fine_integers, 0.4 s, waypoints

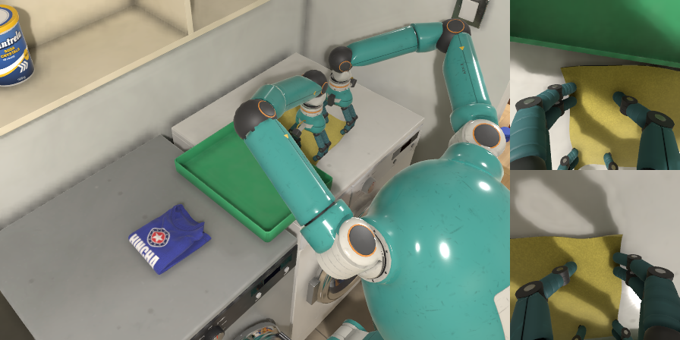R 499 -195 19, -2 -4 -100, -98 -17 2, 52, tips 0 -35 145, 12 34 146, -12 34 146. L 473 -50 19, -1 0 -100, 98 18 -1, 53, tips 0 35 145, 12 -35 146, -12 -35 146. Base. Camera -213 726 1003, 53 -44 -72, -65 -76 -1
49908,-19476,1942,23755,-19941,137,5215,0,-3531,14486,1152,3355,14594,-1151,3434,14600,47311,-4970,1905,-20064,-24070,143,5251,0,3498,14495,1151,-3451,14598,-1152,-3476,14603,0,0,0

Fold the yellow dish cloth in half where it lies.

49993,-19531,1461,23625,-19974,29,2744,0,-2221,14423,1151,2237,14586,-1151,2334,14500,47299,-4958,1510,-20076,-24071,198,2702,0,2246,14365,1152,-2160,14464,-1152,-2183,14471,18,-21,-5
